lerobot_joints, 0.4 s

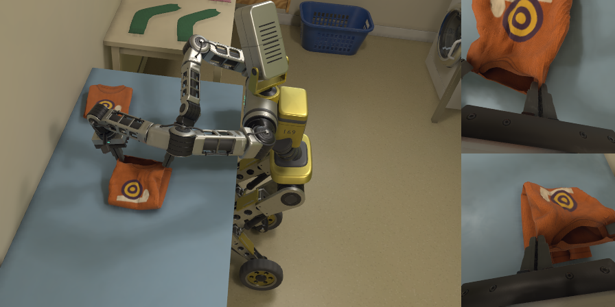R joints 112 -10 -104 93 -102 42 19, 367 247 79, 30 58 -76, 93 1 38, 2. L joints 109 28 -115 52 122 -101 108, 533 254 91, -26 -7 -96, 97 -5 -25, 4. Torso joints 241. Base. Camera 179 1479 1368, -2 -72 -70, -99 -7 10
{"right_j1.pos": 112.1, "right_j2.pos": -10.2, "right_j3.pos": -104.0, "right_j4.pos": 93.1, "right_j5.pos": -102.2, "right_j6.pos": 41.8, "right_j7.pos": 19.0, "right_grip.pos": 2, "left_j1.pos": 108.7, "left_j2.pos": 28.4, "left_j3.pos": -114.9, "left_j4.pos": 51.8, "left_j5.pos": 121.7, "left_j6.pos": -100.8, "left_j7.pos": 108.1, "left_grip.pos": 3, "t1.pos": 240.8, "forward.pos": 0.0, "left.pos": 0.0, "turn_left.pos": 0.0}

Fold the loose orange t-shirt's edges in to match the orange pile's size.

{"right_j1.pos": 113.6, "right_j2.pos": -11.9, "right_j3.pos": -100.8, "right_j4.pos": 89.7, "right_j5.pos": -97.1, "right_j6.pos": 44.4, "right_j7.pos": 15.1, "right_grip.pos": 4, "left_j1.pos": 109.6, "left_j2.pos": 30.9, "left_j3.pos": -113.0, "left_j4.pos": 50.0, "left_j5.pos": 123.1, "left_j6.pos": -103.1, "left_j7.pos": 104.9, "left_grip.pos": 3, "t1.pos": 240.8, "forward.pos": 0.0, "left.pos": 0.1, "turn_left.pos": 0.0}
